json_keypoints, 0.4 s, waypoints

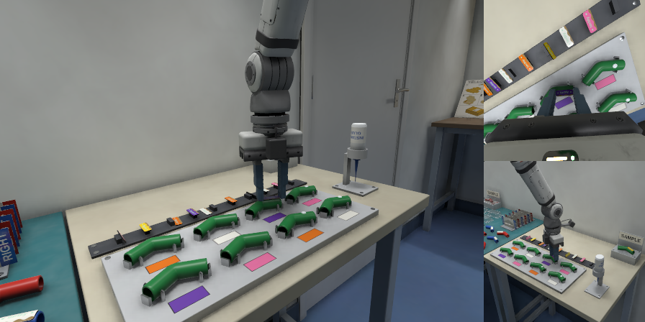R 538 3 46, 0 0 -100, -20 -98 0, 34. Camera 113 238 235, 89 -37 -25, -39 -92 -4
{"arm": {"points": [537.6, 2.7, 165.8, 543.1, 29.2, 45.9, 532.2, -23.3, 45.8]}}

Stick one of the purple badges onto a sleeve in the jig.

{"arm": {"points": [537.9, 2.8, 163.4, 543.1, 28.8, 43.5, 532.6, -22.5, 43.3]}}
